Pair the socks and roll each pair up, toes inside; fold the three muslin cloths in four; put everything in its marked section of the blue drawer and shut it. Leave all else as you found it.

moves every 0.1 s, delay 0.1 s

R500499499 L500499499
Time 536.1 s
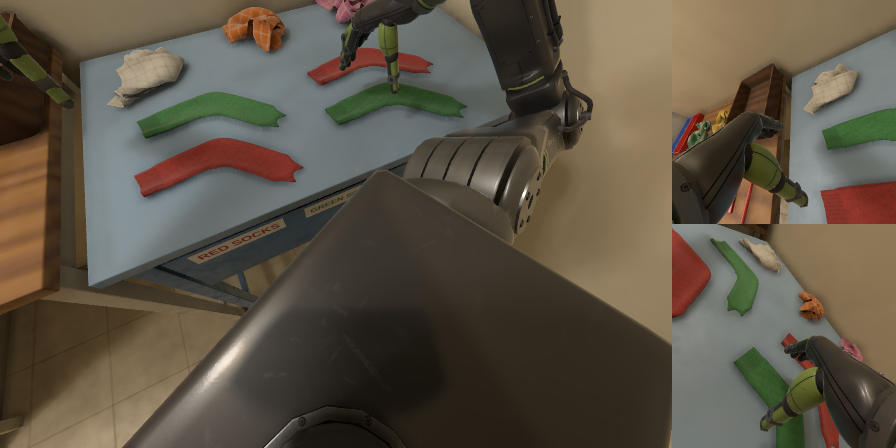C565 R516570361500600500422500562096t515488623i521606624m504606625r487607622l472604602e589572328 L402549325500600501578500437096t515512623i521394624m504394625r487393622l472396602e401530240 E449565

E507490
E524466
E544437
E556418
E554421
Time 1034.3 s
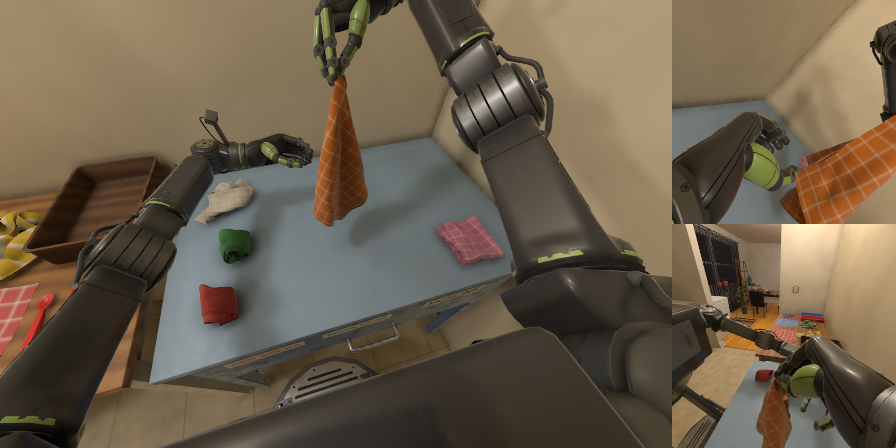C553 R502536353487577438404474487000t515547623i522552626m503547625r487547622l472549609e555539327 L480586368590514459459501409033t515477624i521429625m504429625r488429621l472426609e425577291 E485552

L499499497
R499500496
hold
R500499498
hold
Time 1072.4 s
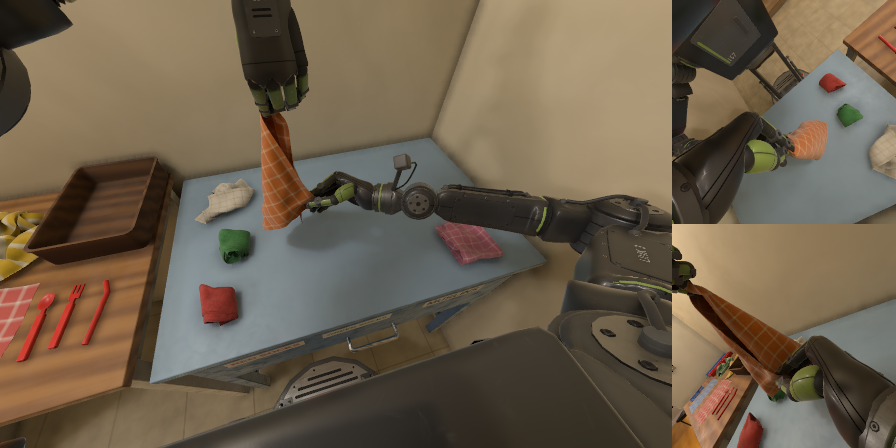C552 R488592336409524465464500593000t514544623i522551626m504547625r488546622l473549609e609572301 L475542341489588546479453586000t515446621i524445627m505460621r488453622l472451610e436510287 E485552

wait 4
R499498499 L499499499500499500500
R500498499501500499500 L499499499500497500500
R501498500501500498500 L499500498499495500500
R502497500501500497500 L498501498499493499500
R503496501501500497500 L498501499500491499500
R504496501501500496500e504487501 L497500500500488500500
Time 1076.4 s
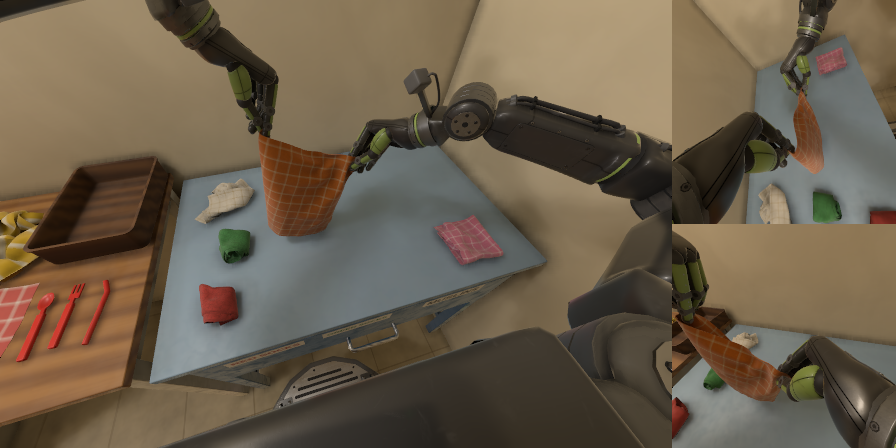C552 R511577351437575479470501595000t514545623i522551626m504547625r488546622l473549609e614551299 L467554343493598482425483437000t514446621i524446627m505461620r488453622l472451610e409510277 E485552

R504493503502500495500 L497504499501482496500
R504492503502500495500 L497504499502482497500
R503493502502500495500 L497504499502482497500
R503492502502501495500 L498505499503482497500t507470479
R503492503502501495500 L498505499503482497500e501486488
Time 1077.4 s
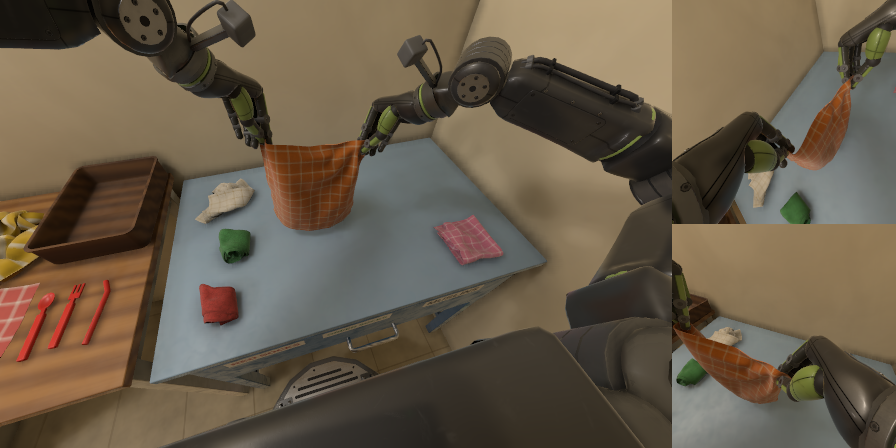C552 R517570356453587486472500596000t514545623i522551626m504547625r488546622l473549609e611546303 L467560344515599494484496401000t514445621i524446627m505462620r488453622l472451610e410496264 E485552

R503492502501500495500 L499505499503482498500e508494498
R502492502501500495500 L499505499503483498500e507495500
R501493502502501495500 L500504498503485498500e507496501
R501494502502501496500 L500504498503487499500e505499502
R501495501501500497500 L499503499502489499500e503501503
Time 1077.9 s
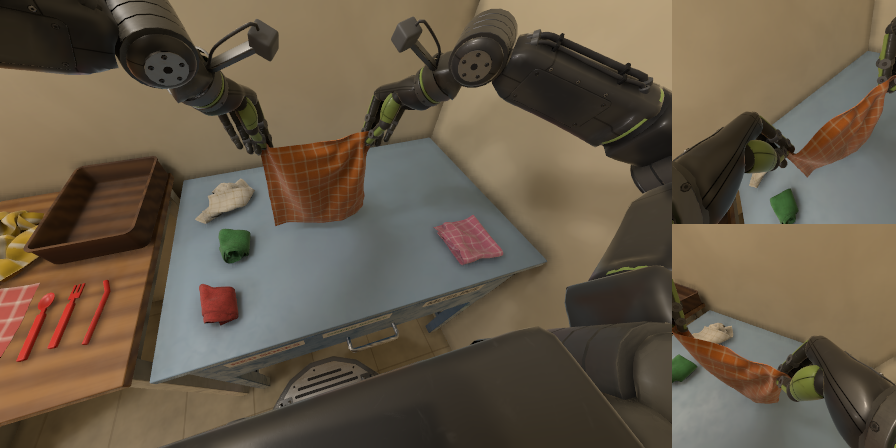C552 R518567358460591489473500596000t514545623i522551626m504547625r488546622l473549609e609543304 L467563345519598503512501401000t514445621i524446627m505462620r488453622l472451610e413494263 E485552

R501495500501500497500 L500502499502491499500e502501504
R501496500 L500501499501494499500
L499501498500496499500e499503503
R500498499500500499500 Le498504502
hold
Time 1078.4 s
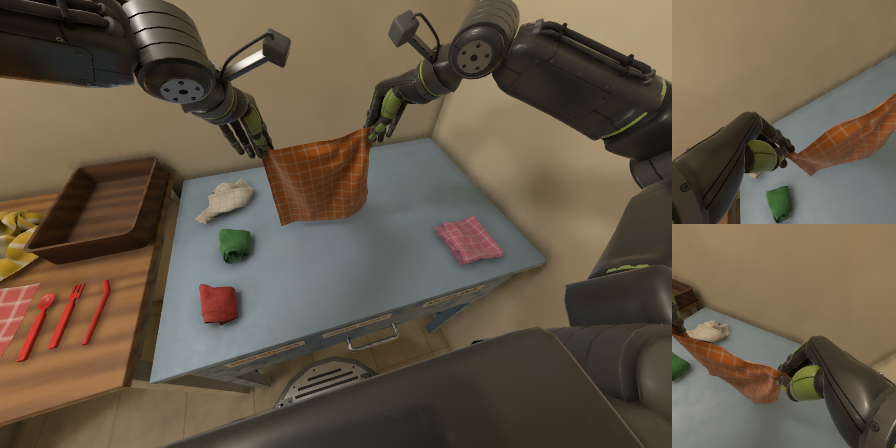C552 R519566359463593490473500596000t514545623i522551626m504547625r488546622l473549609e608542305 L467565345519598508526503404000t514445621i524446627m505462620r488453622l472451610e413495264 E485552

hold
L500498499
hold
hold
hold
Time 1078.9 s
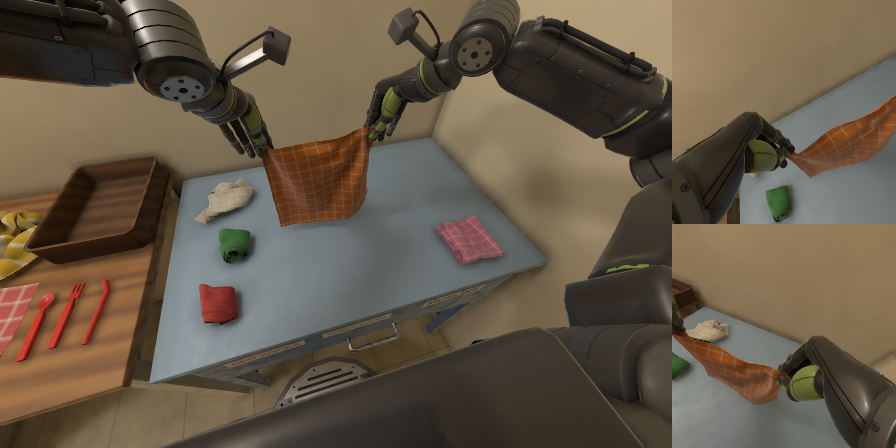C552 R519565359464593490473500596000t514545623i522551626m504547625r488546622l473549609e608542305 L467565345520598508526503404000t514445621i524446627m505462620r488453622l472451610e413495264 E485552

hold
hold
hold
hold
hold
hold
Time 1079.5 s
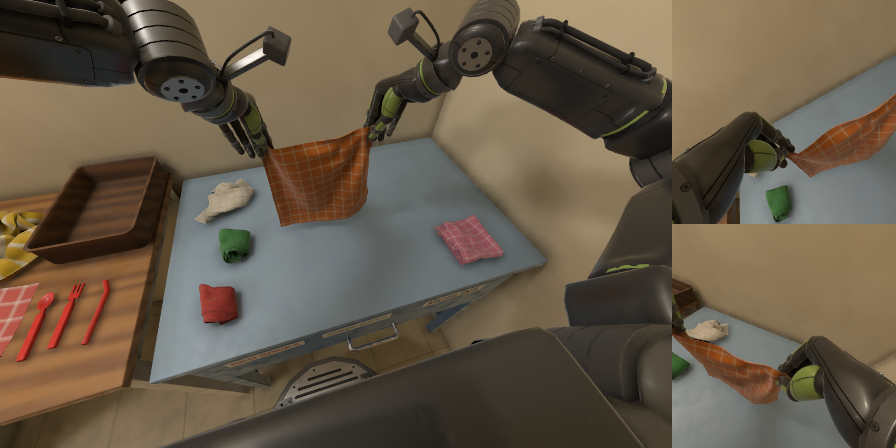C552 R519565359464593490473500596000t514545623i522551626m504547625r488546622l473549609e608542305 L467565345519598508526503404000t514445621i524446627m505462620r488453622l472451610e413495264 E485552

hold
R498499501501500500500 L498499501501500500500
R497500505 L497500505
R497501510502500499500 L495501510501500501500
R496501515503500499500 L494502514502500501500
R495503520504500499500 L492503519e498512512
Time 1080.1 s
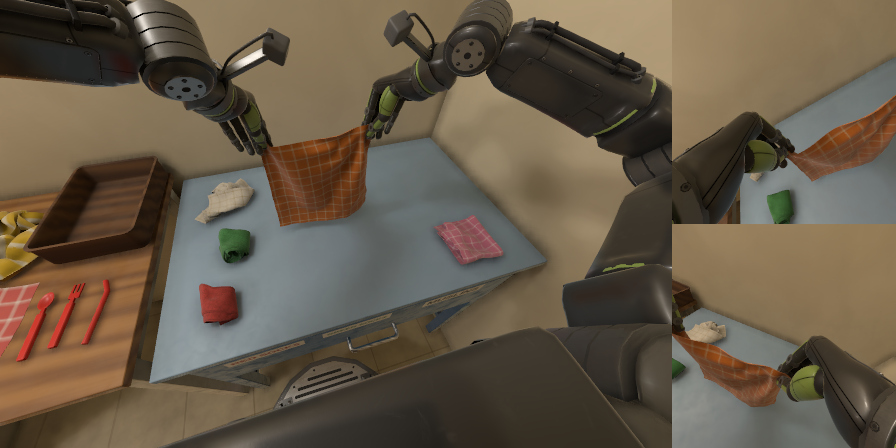C552 R519566363464593492473498596000t514545623i522551626m504547625r488546622l473549609e607542306 L466565349518598509526504404000t514445621i524446627m505462620r488453622l472451610e413496266 E485552

R494506522504500500500 L491505522503499500500e495518516
R494510522504501500500 L491509522503499501500
R494513519504501500500 L492514518503500501500
R497517511503500500500 L495518511e497516512
R499520503502500500500 L498520503502500500500e493519511
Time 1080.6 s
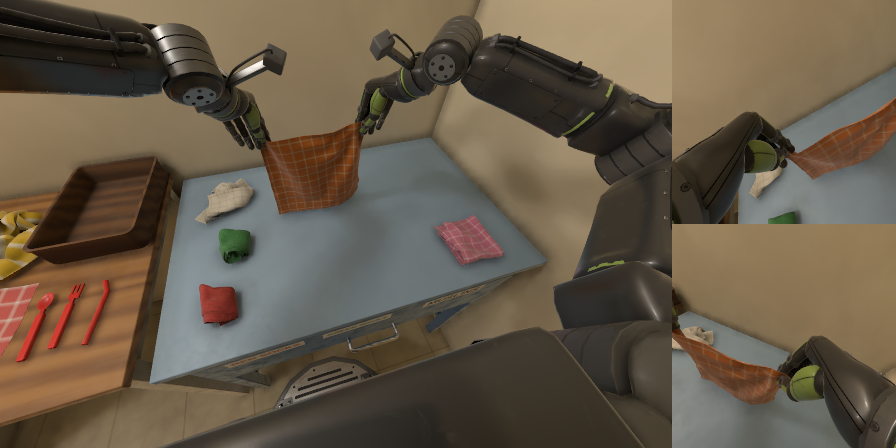C552 R516572375465594498474492596000t514545623i522551626m504547625r488546622l473549609e603544310 L462571360517598514526509404000t514445621i524446627m505462620r488453622l472451610e412503272 E485552

R501523494 L500522493
R503524486 L502525485
R505525480 L504525480
R506525476499500500500 L506525477499499499500
R506524474498500499500 L506524475498499499500
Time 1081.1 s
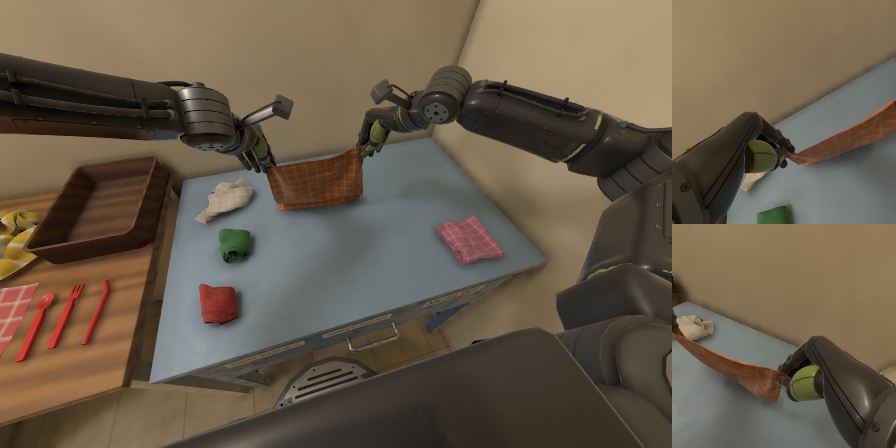C552 R518587368465594499474491596000t514545623i522551626m504547625r488546622l473549609e608550306 L464586353518597514526509404000t514445621i524446627m505462620r488453622l472451610e409510276 E485552

R506523474498500499500e511503489 L505524473498500499500e498506503
R506523474497500499500 L505523473498500499500
R506522473497500499500 L506523472497500500500
R507522472497500499500 L507523472497500500500
R507522472497500499500 L507522473497500499500
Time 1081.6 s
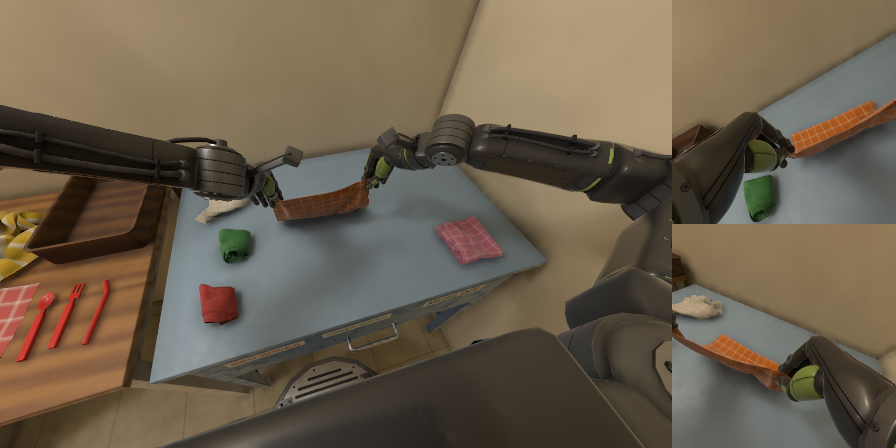C552 R522600354466594495474496596000t514545623i522551626m504547625r488546622l473549609e614553300 L467599339518598510527505404000t514445621i524446627m505462620r488453622l472451610e407515278 E485552

R507522472497500499500 L507522472496500498500e501510506
R507521472496500499500 L506522472496500499500e503510507
R507520472496500499500 L506522471496500499500e502510507
R507520472496500498500 L507520472496500499500
R506519474495500498500 L506519474496500499500
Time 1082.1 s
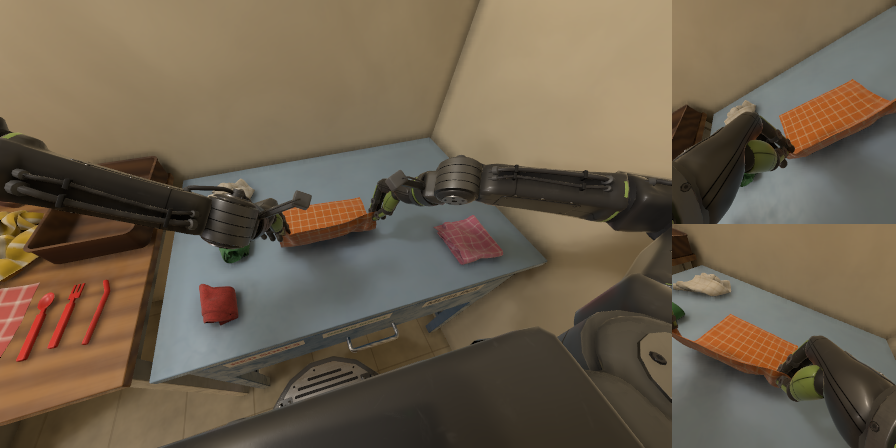C552 R526611340467594489474502596000t514545623i522551626m504547625r488546622l473549609e618555294 L471611325521598503526498404000t514445621i524446627m505462620r488453622l472451610e407519281 E485552

R505516477495500499500 L506517476496500499500
R504513480497499499500 L504514480496500499500
R504510484497500499500 L503510484497500499500
R502507489498500499500 L502507489498500499500
R501504492 L501504493
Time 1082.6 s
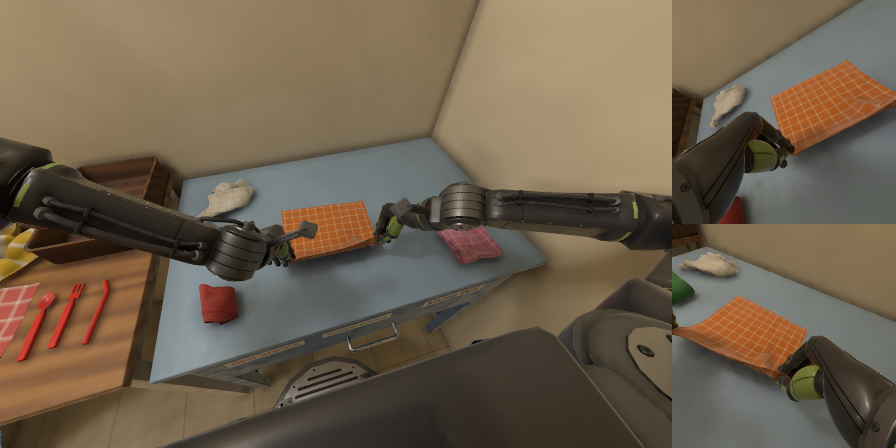C552 R529619330469594482474509596000t514545623i522551626m504547625r488546622l473549609e621557290 L474619315522597497526491404000t514445621i524445627m505462620r488453622l472451610e408526284 E485552

L500501496499500500500
hold
R499499499499500500500 L500499499
hold
hold
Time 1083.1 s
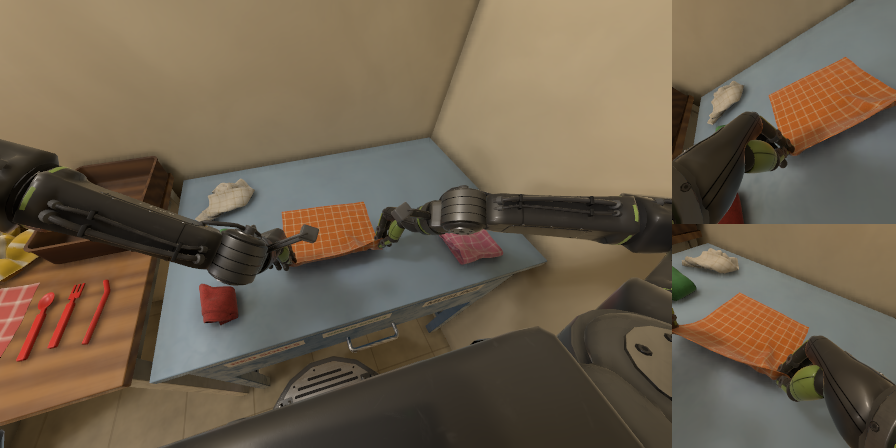C552 R529620329469593481473510596000t514545623i522551626m504547625r488546622l473549609e621557289 L474620314522597496526490404000t514445621i524445627m505462620r488453622l472451610e408527285 E485552

hold
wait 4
R499498500 L499498501e503496500
R499496502499501499500 L498497503499500499500
R499495504497501499500 L496495506497500499500
R498494506496501499500 L495493509496501499500e492499494
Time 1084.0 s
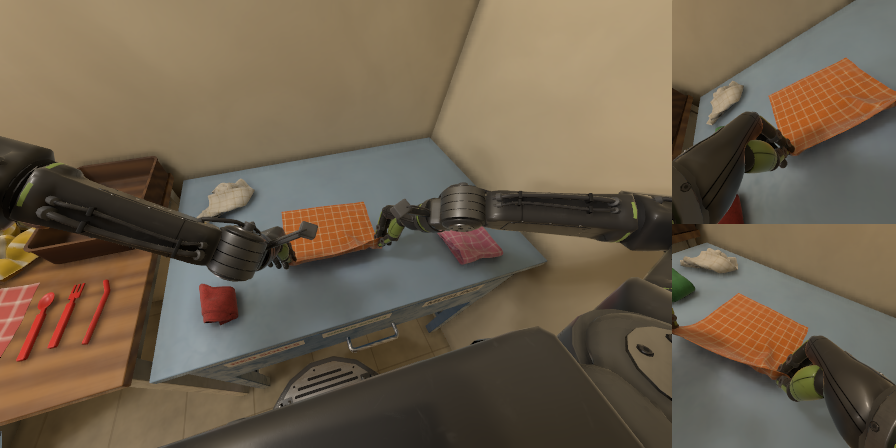C552 R529619329470593480474512596000t514545623i522551626m504547625r488546622l473549609e621557290 L474619315523597495526489404000t514445621i524445627m505462620r488453622l472451610e408526284 E485552

R496492510495501498500 L494492513495501499500e489502494
R496490513494502498500 L493492517493501498500e493500495
R496490516493502498500 L492491521492502498500
R496491518493502498500 L492491524492502498500
R495491521492503497500 L492491526492502498500
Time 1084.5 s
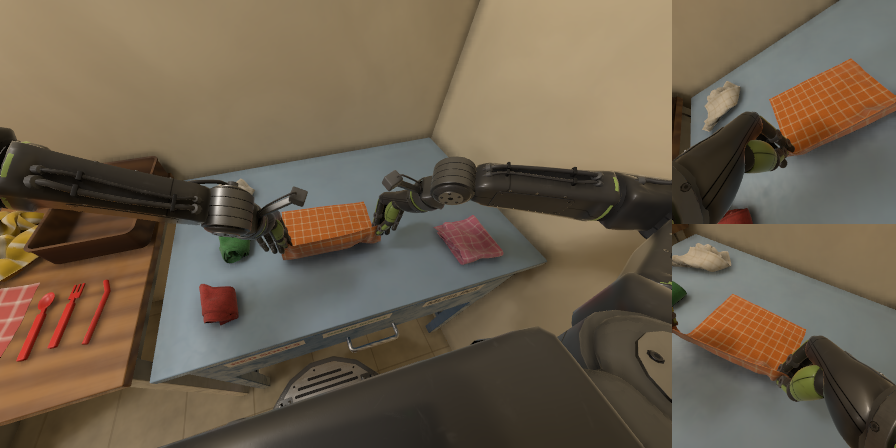C552 R528615336472591471477523595000t514545623i522552626m504547625r488546622l473549609e617556295 L471615324525595482523476406000t514445621i524445627m505462620r488453622l472451610e405524281 E485552

R494493522492503497500e482495522 L492493527492503498500
R494496524492502498500 L492496527492503498500
R494499524492502498500 L492499527492502498500
R494502524492501498500 L493503527492501499500
R494504525493501499500 L493505526493501499500
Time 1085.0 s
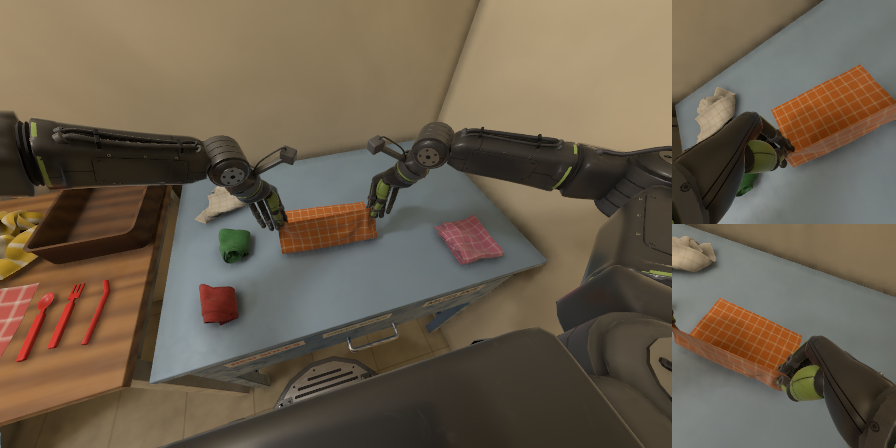C552 R525613349474587458483539591000t514545623i522552626m504547625r488546622l473549609e608554306 L467613339528590467518461410000t514445620i524445627m505462620r488453622l472451610e406528283 E485552

R495507524493501499500 L493508525493501499500e513521513
R495510523493501498500 L494511524493501499500e517522514
R494513523494500498500 L494513524494500499500
R494515523495500499500 L494515523494500499500
R495516521495500499500 L494516522495500499500
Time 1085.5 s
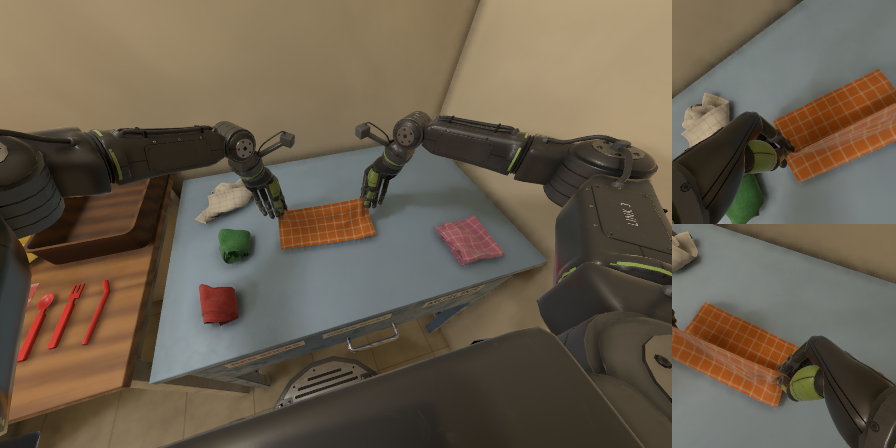C552 R522619362475581447484551585000t514545623i522552626m504547625r488546622l473549609e596557315 L464619353530584455516449415000t514445620i524445627m505462620r488453622l472451610e413540290 E485552

R496517519495500499500 L495517520496500499500
R496515516496500499500 L496515517497500499500
R496514514497501499500 L496514514497500500500
R497511511 L497511511498500500500
R498509508499500499500 L498509507499500500500
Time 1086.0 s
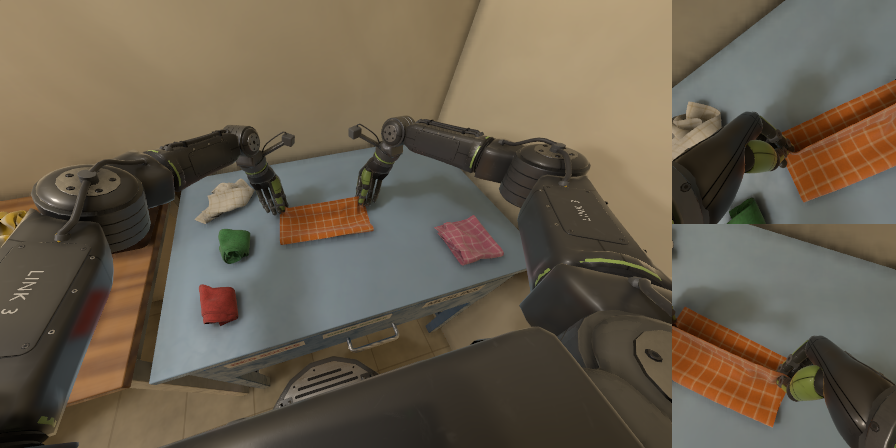C553 R520629372476577440485558580000t514546623i522552626m504548625r488546622l473549609e582563321 L462628363531579448515442420000t514445620i524445627m505462620r488453622l472451610e430557296 E485552

R498506505 L498505504
R498503502 L498503501500499500500
hold
L499500498500500500500
hold
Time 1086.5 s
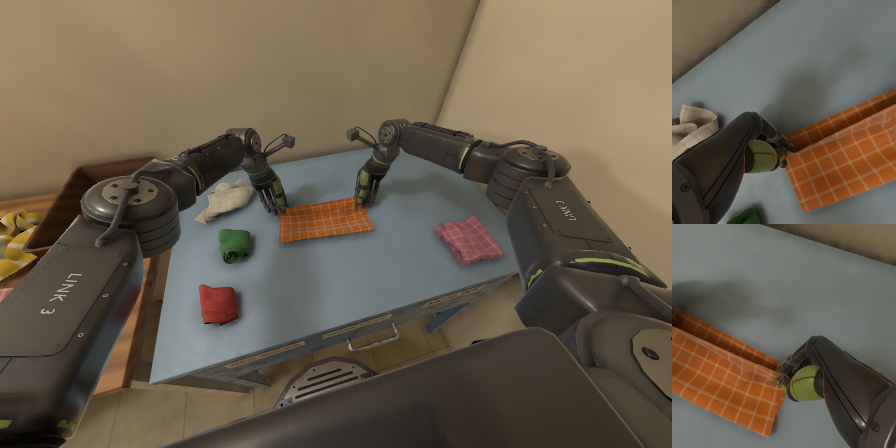C553 R520631374477576440485558580000t514546623i522552626m504548625r488546622l473549609e579564322 L461630365532579448515441420000t514445620i524445627m505462620r488453622l472451610e434560297 E485552

hold
hold
R499498499t506533480i497477488m501490493r499502500l499502500 L499497498t506475483i494527487m500499500r500498500l500499500
Rt503514493i499492496m501502498r499511501l498509501 Lt503495495i497513494m499491502r499491501l499494500
R499497499t501489501i500509500m500511499r500515500l499518501 L499497498t501519503i498496498m499479505r500484501l499485501
Rt499479502i499515499m498514500r500516500l500518500 L499497498t501526504i498489499m499473506r500481501l499482501e504507500
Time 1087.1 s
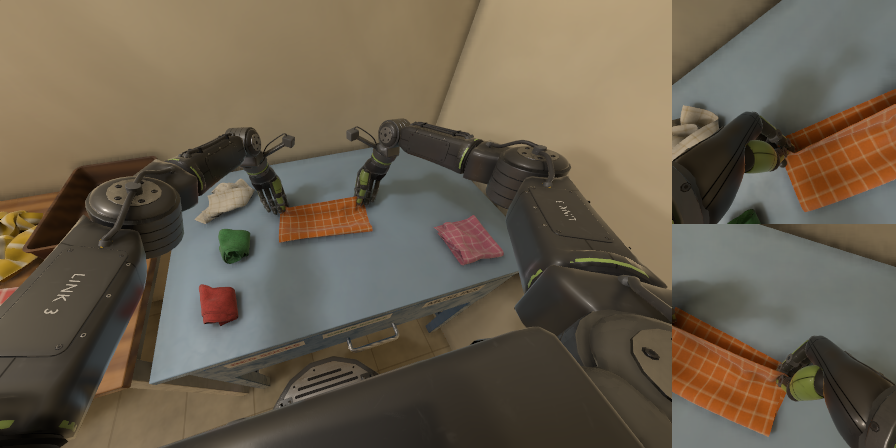C553 R520631374477576440485558580000t515547622i523553626m505551625r487553622l471554610e579564322 L461630365531579448515441420000t514445620i524445627m505461619r487448622l472447610e435560297 E485552

R499497500t500475503i498515499m499514501r501509499l501512499 L500497498t501533506i498487499m499472507r501488499l500488500
R499497500t500484501m499513500r500508500l501506499 L499498497t499533504i497490498m500476505l501494499
R499496499t500496500i499503500m500506500 L499497497t499510501i498496499m500493501r500499499l501497499
Rt500501500i500499500 L499497498t500499500i499500500m500497500
Lt500494500i500502501m500500501
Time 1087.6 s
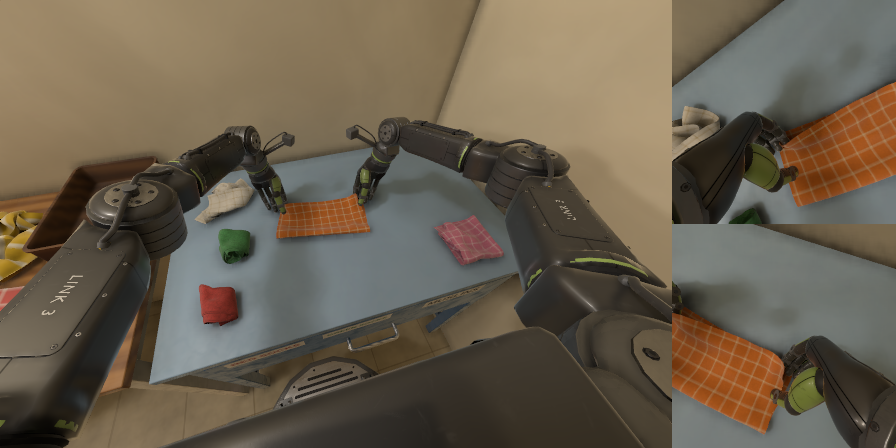C553 R519630374477576440485558580030t515524624i521569625m504568625r487568622l472570609e579564322 L461629366531579448515441420033t515479624i521431625m504431625r488433621l472431609e436561297 E485552

Lm500501500
Lm500502500
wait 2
Lm500501500
L499498496
hold
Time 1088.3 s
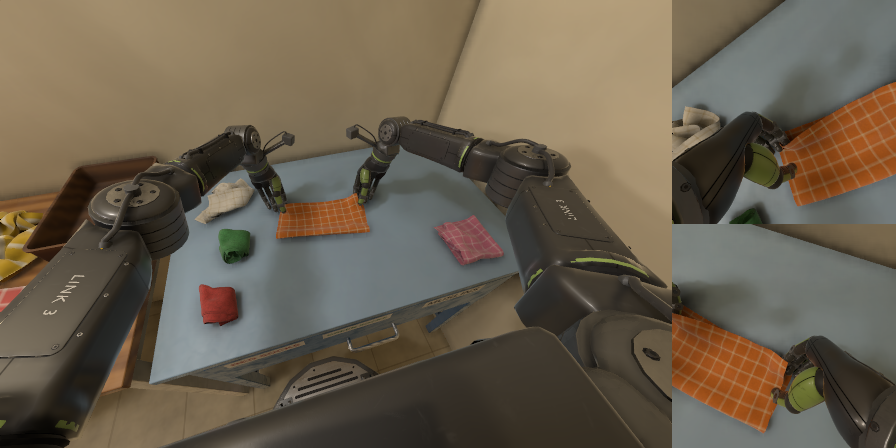C553 R520630374477576440485558580028t515525624i521568625m504568625r487568622l472571609e579564322 L461629366531579448515441420026t515474624i521433626m504433625r488433621l472430609e436562297 E485552

L499498497500500500500
hold
hold
hold
R500496500 L499497497
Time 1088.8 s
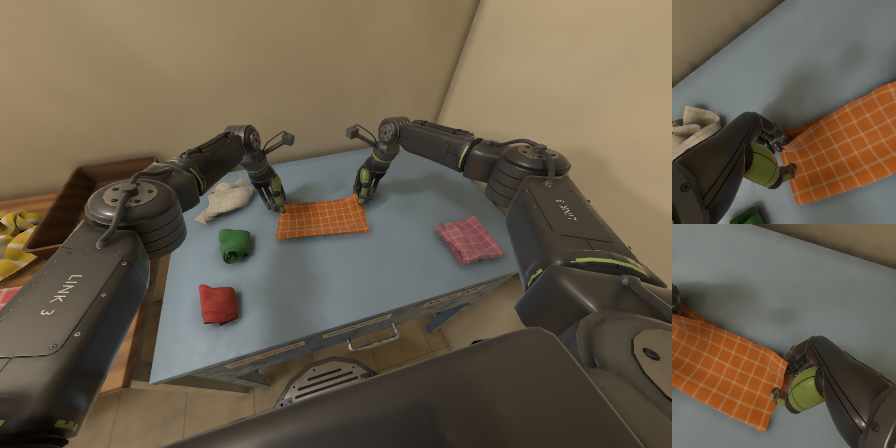C553 R520630374477576440485558580028t515525624i521568625m504568625r487568622l472571609e579564322 L461629365531579447515441421026t515474624i521433626m504433625r488433621l472430609e435561297 E485552

R501494501 L498495498e502504499
R501491501e497495502 L496492498
R501489501500499500500e497493502 L494490498501501500500
R501487501502497500500 L493486498502502500500
R500486500503495500500 L492485496503503501500
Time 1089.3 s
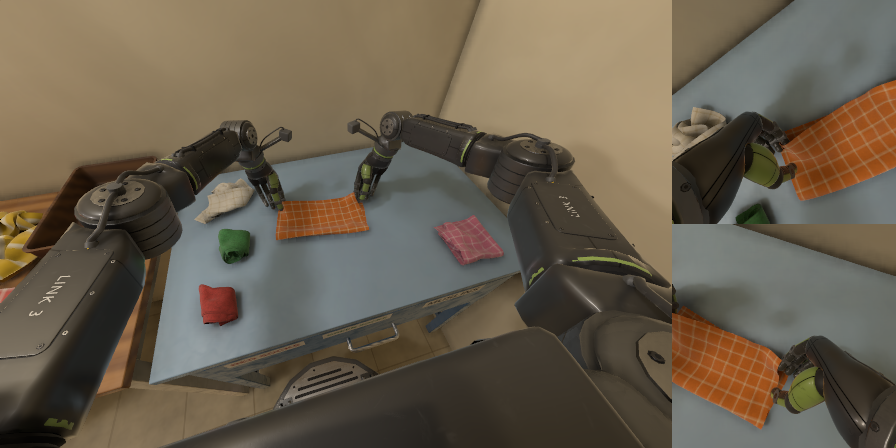C553 R520626376477577440484558580028t515525624i521568625m504568625r487568622l472571609e578561323 L459626366531580448514442420026t515474624i521433626m504433625r488433621l472430609e433561297 E485552

R499484499503493500500 L490483495504504501500
R497483498504491500500 L488482494505506501500
R496483496506489500500 L488482492507507501500
R495485494507488500500 L489482491508508501500
R493486492507487501500 L488483489509509501500
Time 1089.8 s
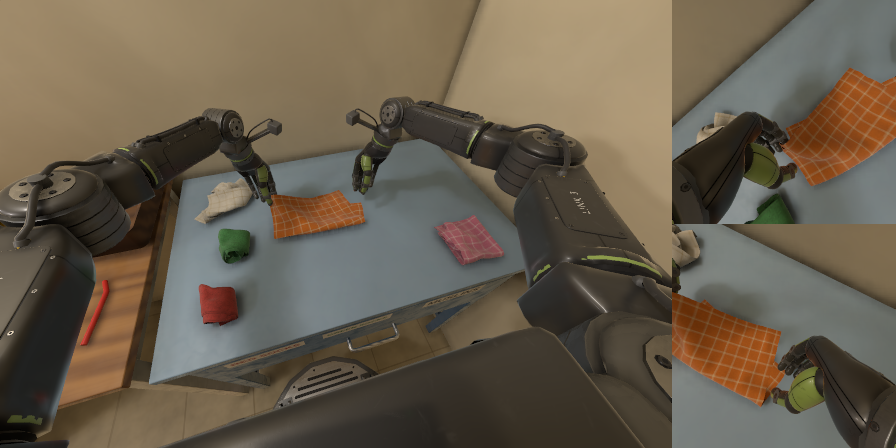C553 R520618375487582444471551581028t515525624i521568625m504568625r487568622l472571609e580558323 L454617363524585453507451413026t515474624i521433626m504433625r488433621l472430609e420554293 E485552

R492487491507486501500 L488484488509509501500
R493488491508486500500 L488485489509509501500
R493488491508486500500 L489485489508509501500
R493489492506487500500 L491486490507508501500
R494490493505489500500 L492488491507507501500
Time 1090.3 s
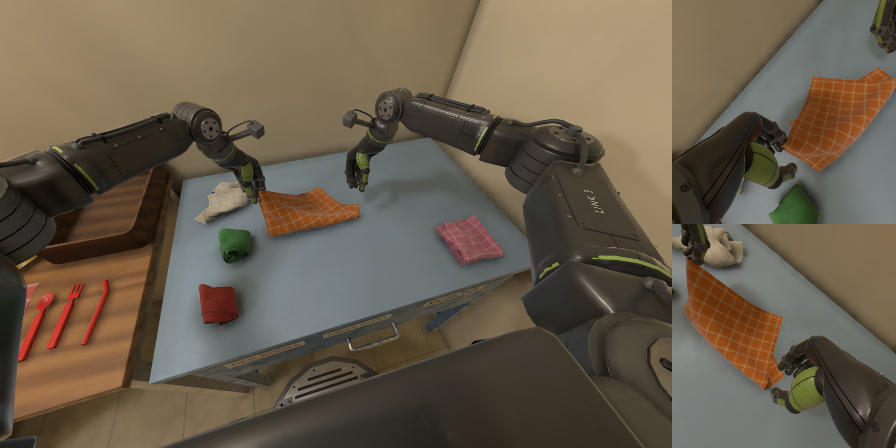C552 R517612372500589454450540577028t515525624i521568625m504568625r487568622l472571609e583556322 L448609359514593465493466406026t515474624i521433626m504433625r488433621l472430609e404549286 E485552

R495492493504491501500 L493491493506506501500
R497493495504493501500e501495500 L494492494504505501500
R498495496503496500500 L496494496502504500500
R499496497501497500500 L497496497502502500500
R499498498
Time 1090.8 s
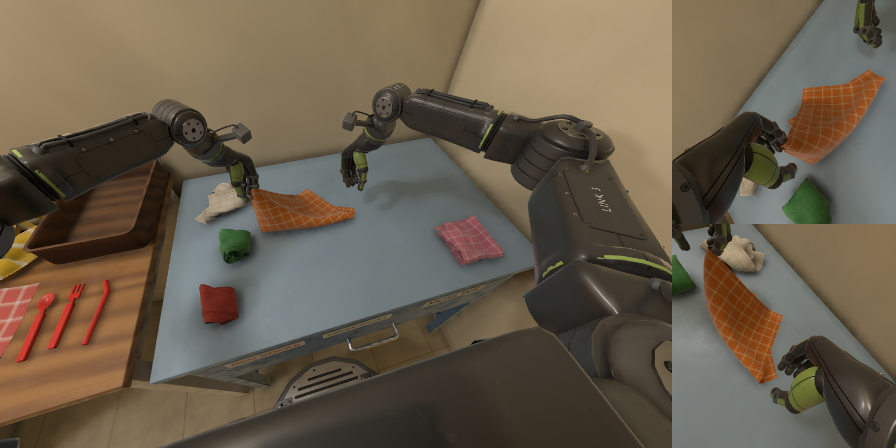C552 R515609370506592461440535572028t515525624i521568625m504568625r487568622l472571609e584554322 L445606356510595472484474405026t515474624i521433626m504433625r488433621l472430609e397547281 E485552

R499499499500500500500
hold
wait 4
L500499500
hold
hold
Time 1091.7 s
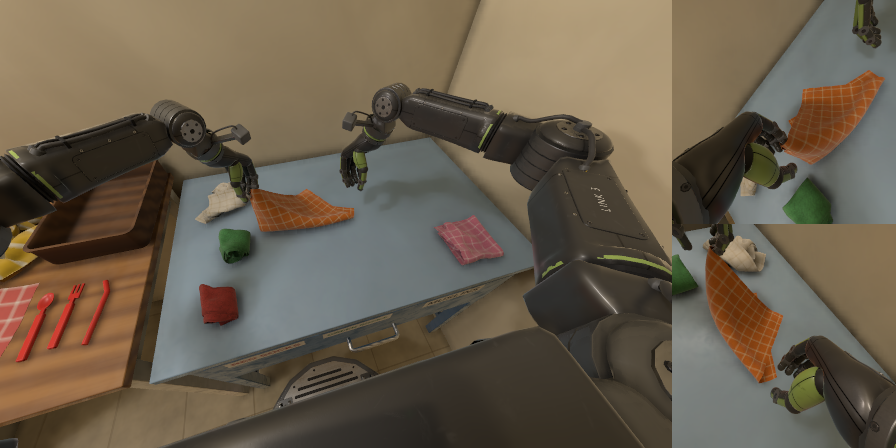C552 R515609370506592460439535571028t515525624i521568625m504568625r487568622l472571609e584554322 L444606356509596472484474405026t515474624i521433626m504433625r488433621l472430609e397547281 E485552

hold
R498499499501500500500t500497500i500504500m500503500r500504500l500504500 Lt500495500i500506500m500505500r500505500l500505500
R496499500502499500500
R493500502502499501500l500503500 Li500506500m500505500l500506500
R490501505503498501500 Lt500496500i500506500m500505500r500505500l500506500
R486501507505498501500 Lt500496500i500506500m500505500l500506500
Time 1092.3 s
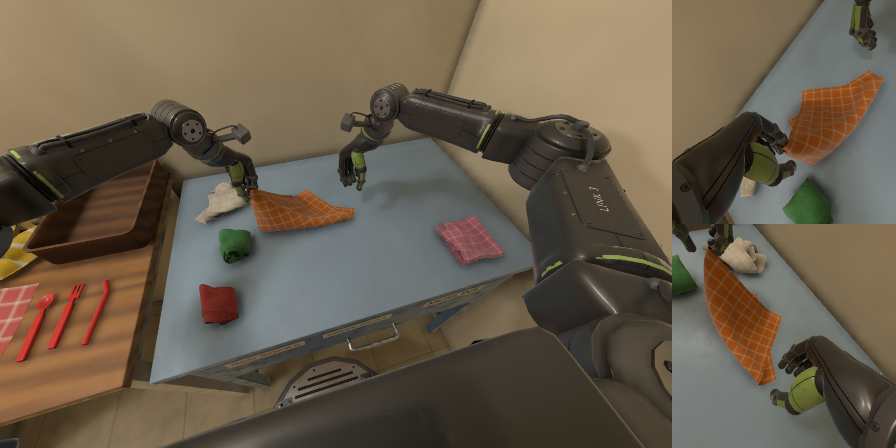C552 R513610371505593463438533572034t515523624i521572625m504571625r487572622l472574609e582554323 L445606356509596472484474405015t515469624i521439626m504439625r488438621l472436609e397547281 E485552

R483502508506498501500 Lt500496500i500506500m500505500r500505500l500506500
R480503509506497502500 Lt500496500i500507500m500505500r500505500l500506500
R478503510507496502500 Lt499496500i500507499m500505500r500505500l500506500
R476503511508496502500 Lt499496500i500508498m500505500r500505500l501506500
R475504512509496502500 Lt500495500m500506500r500505500l501506500
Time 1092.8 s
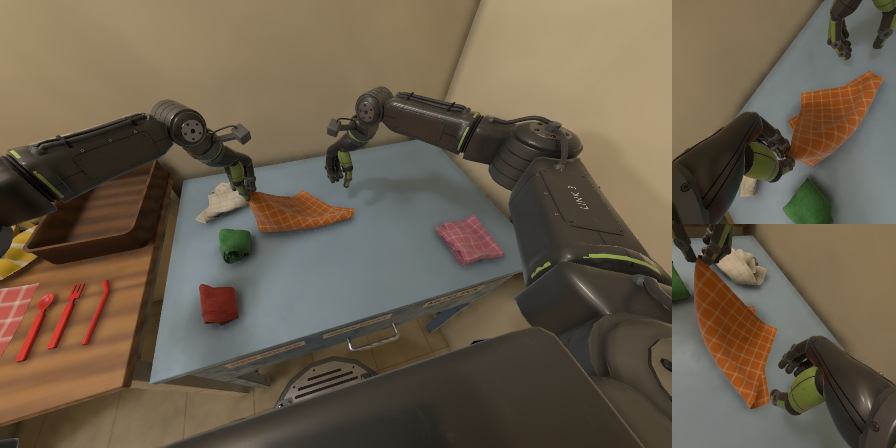C552 R502612377505596474433523571034t515523624i521572625m504571625r487572622l472574609e574556325 L445606356509596472484474405001t515463624i521449626m504447626r487446622l472446610e397547281 E485552

R476506512508497502500 Lt500494500m500506500r500505500
R476507511508497502500 Lt500493500r500505500
R476509510507497502500 Lt500493499
R477511509507497502500 Lt502480493i499510496m501506497
R478513508507498502500e479508502 Lt504465482i498520491m501511494
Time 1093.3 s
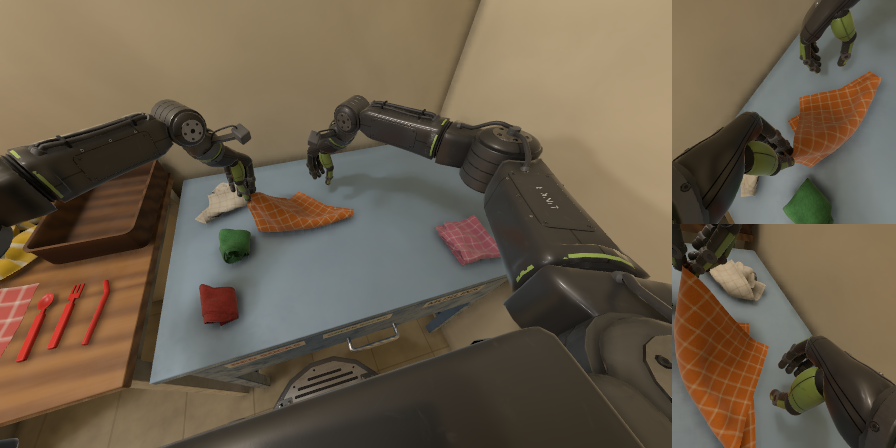C552 R490616384503599486429512569034t515523624i521572625m504571625r487572622l472574609e565559327 L445606356509596472484474405000t515461626i521449626m504451627r487452622l473451610e397547281 E485552

R480515507506498502500e480507501 Lt507455471i497526486m501514491
R483516506505498502500 Lt507458473
R486518504505499501500
R488517503504500501500 Lm500509494
R491515502503500501500
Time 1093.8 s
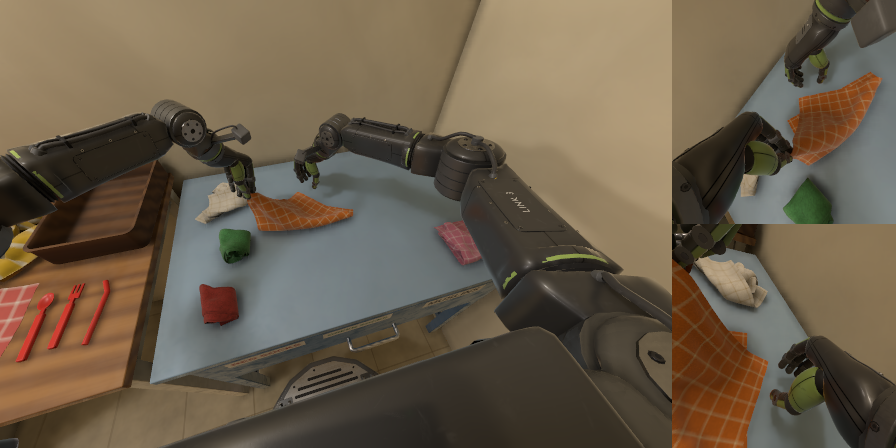C552 R479626389501600498426502567034t515523624i521572625m504571625r487572622l472574609e554565327 L445606356509596472484474405000t514456624i521448626m505456624r487453622l473451610e397547281 E485552

R494512501
R497510500501499500500
R499506499
R500504498
R501502499
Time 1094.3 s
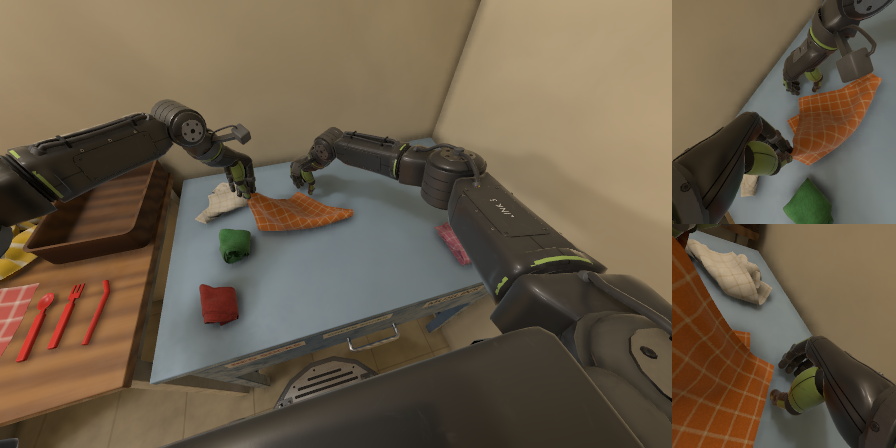C552 R477632390500600500425500566034t515523624i521572625m504571625r487572622l472574609e552568326 L445606356509596472484474405000t514456624i521448626m505456624r487453622l473451610e397547281 E485552

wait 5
R501498499
hold
R501498499
hold
hold
R501499498
R501500498
R501501499
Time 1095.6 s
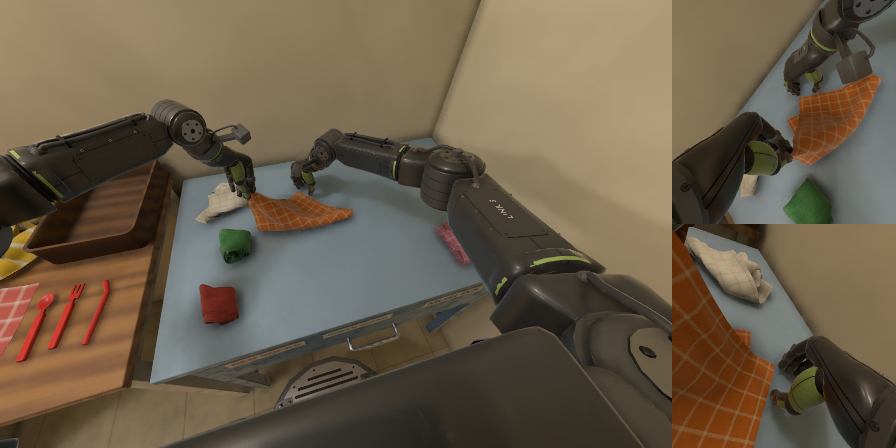C552 R477632390500600500425500566034t515523624i521572625m504571625r487572622l472574609e552568326 L445606356509596472484474405000t514456624i521448626m505456624r487453622l473451610e397547281 E485552

R500502499
R500501498
R500501498
R501501499
R501502499
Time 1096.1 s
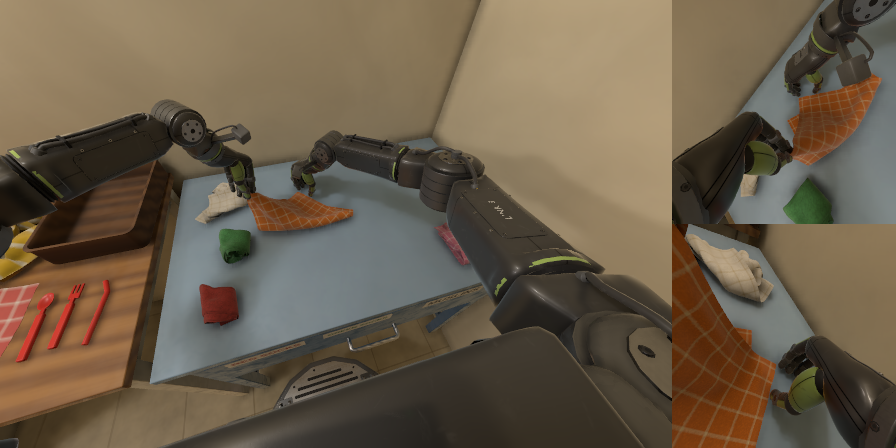C552 R477634390500600500425500566034t515523624i521572625m504571625r487572622l472574609e551569326 L445606356509596472484474405000t514456624i521448626m505456624r487453622l473451610e397547281 E485552

hold
R500501498
R500501498
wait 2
Rt500505500i500496500m500495500r500494500l500495500
R501501498
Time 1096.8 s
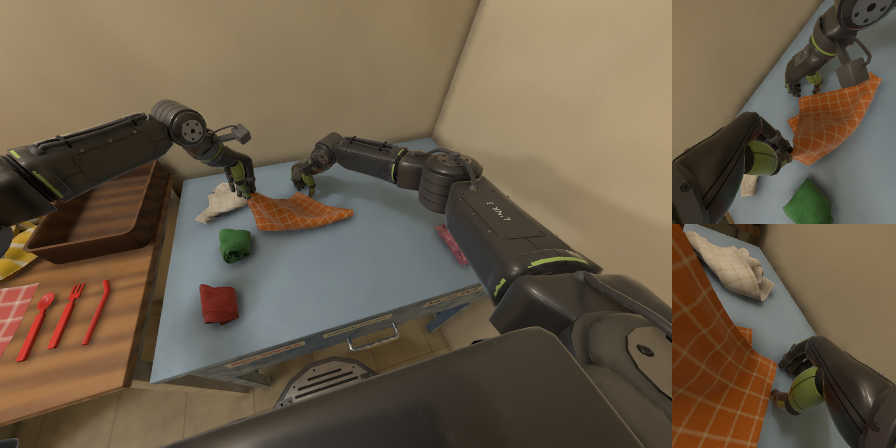C552 R477635390500600500425500566034t515523624i521571625m504571625r487572622l472574609e551570326 L445606356509596472484474405000t514456624i521448626m505456624r487453622l473451610e397547281 E485552

R501502498t500505500i500496500r500494500l500495500
Rt500505500i500495500m500495500r500494500l500495500
Rt500505500m500495500r500494500l500495500
Rt500506500i500495500m500495500r500494500l500495500
Rt500507499i500495500m500495500r500494500l500494500
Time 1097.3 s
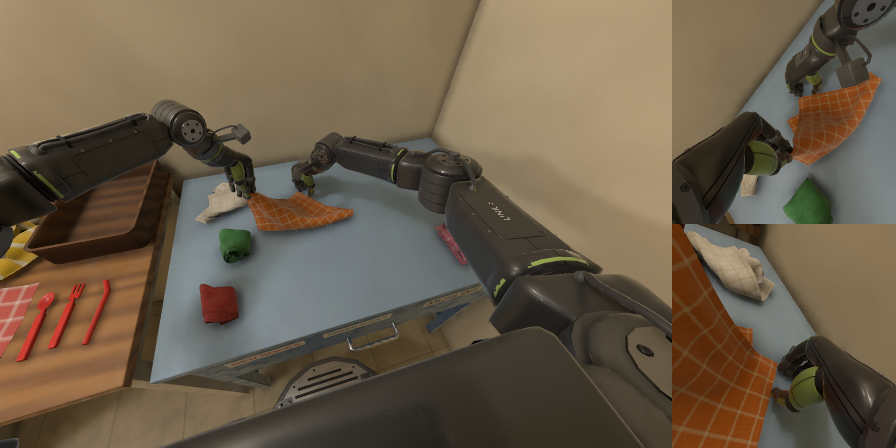C552 R477635390500600500425500566023t515526625i521565625m504563625r487563622l472566609e551570326 L445606357509596472484474405000t514456624i521448626m505456624r487453622l473451610e397547281 E485552

Rt500507499i500495500m500495500r500494500l500494500
R500502499t500508499i500495500m500495500r500494499l500494500
Ri500495500m500495500r500494499l500494500
Rt500505500i500495500m500495500r500494500l500494500
Rt500504500i500494500m500495500r500495500l500494500
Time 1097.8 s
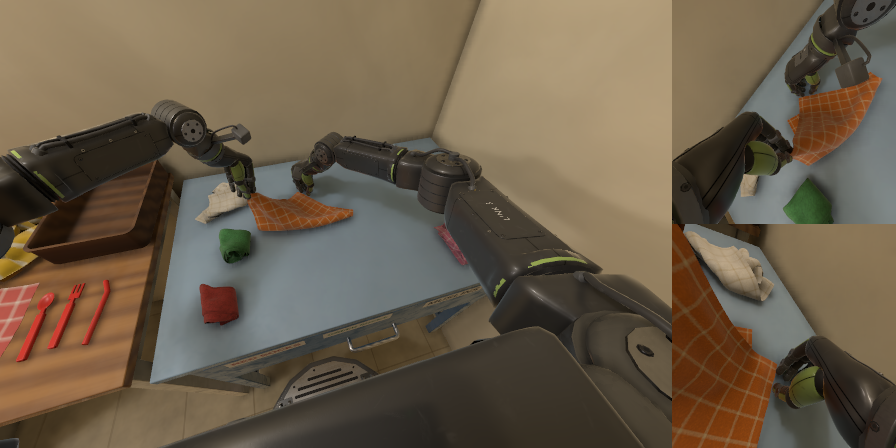C552 R476635390500600500425500566007t515534624i521558626m504555625r487553621l472556609e551570326 L445606356509596472484474405000t514456624i521448626m505456624r487453622l473451610e397547281 E485552

Rt500504500i500494500m500495500r500495500l500494500
Rt500505500i500493499m500495500
Rt500505500i500492498m500495500
Rt500505500
Rt500506500
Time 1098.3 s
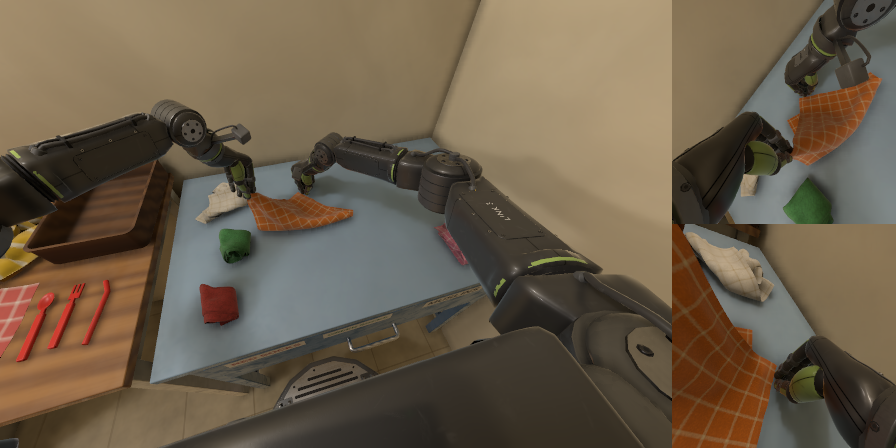C552 R476635390500600500425500566000t515540625i521551626m504548626r487547622l472549610e551570326 L445606356509596472484474405000t514456624i521448626m505456624r487453622l473451610e397547281 E485552

R502503499t500507500
Ri500498499
R502503498t502519492i499490496m501494497
Rt504536482i497480491m501490494
Rt506546471i496473486m501487491
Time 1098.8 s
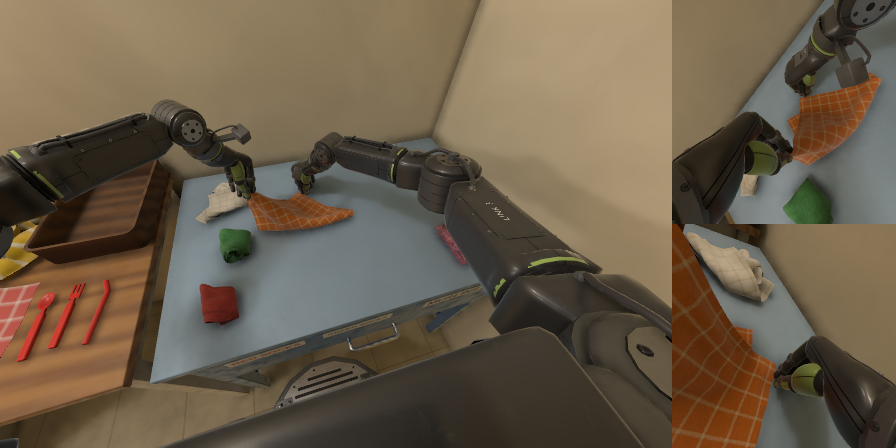C552 R477634390500600500425500566000t515543625i522551626m504547626r487547622l472549609e551570326 L445606357509596472484474405000t514456624i521448626m505456624r487453622l473451610e397547281 E485552

R501502499t506543473m501487492
hold
Rt507540475m501488493
hold
hold
hold
